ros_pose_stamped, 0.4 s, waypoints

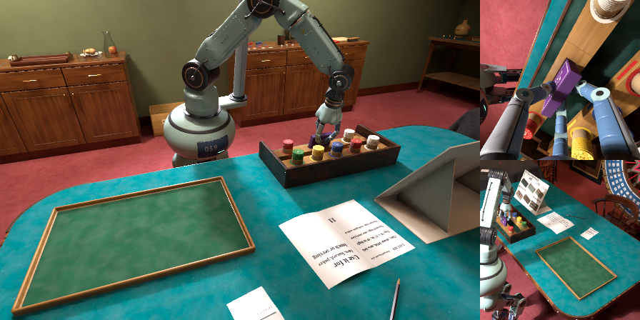R 332 338 80, -22 4 -97, 96 -18 -23, 21, tips 0 -15 150, 16 12 147, -16 12 148. Base. Camera 1025 -402 558, -76 41 -51, 48 88 -2
pose: {position: {x: 0.3318, y: 0.3383, z: 0.0804}, orientation: {x: -0.764, y: -0.635, z: 0.075, w: 0.087}}
gripper: {position: 0.0211}
thumb: {thumb_x: 0.0000, thumb_y: -0.0155, thumb_z: 0.1496}
index: {index_x: 0.0160, index_y: 0.0122, index_z: 0.1474}
middle: {middle_x: -0.0156, middle_y: 0.0124, middle_z: 0.1476}
base: {forward: 0.0000, left: 0.0000, turn_left: 0.000}

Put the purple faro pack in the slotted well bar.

pose: {position: {x: 0.3253, y: 0.3405, z: 0.0731}, orientation: {x: -0.768, y: -0.638, z: 0.032, w: 0.040}}
gripper: {position: 0.0066}
thumb: {thumb_x: 0.0000, thumb_y: 0.0088, thumb_z: 0.1365}
index: {index_x: 0.0084, index_y: -0.0045, index_z: 0.1408}
middle: {middle_x: -0.0083, middle_y: -0.0048, middle_z: 0.1410}
base: {forward: -0.0005, left: 0.0000, turn_left: 0.000}
